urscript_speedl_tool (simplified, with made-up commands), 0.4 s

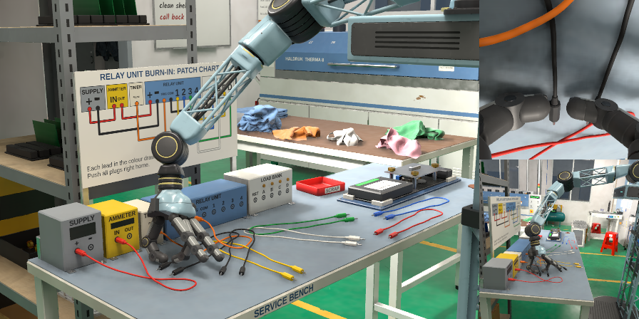R -176 561 1444, 0 93 -37, 84 -20 -51, 15, tips 0 -21 157, 30 125 157, 0 17 159, -30 123 159. Base. Camera 571, 0 21 98, 100 1 0

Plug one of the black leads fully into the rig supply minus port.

speedl(in_tool([0.001, -0.001, 0.003, 0.00, 0.00, 0.00]), a=5)
rq_move(236)
set_thumb([0.000, 0.007, 0.003])
set_index([0.000, -0.001, -0.003])
set_middle([0.000, -0.006, 0.003])
set_ring([0.000, 0.000, 0.000])
set_base([0.000, 0.000, 0.000])
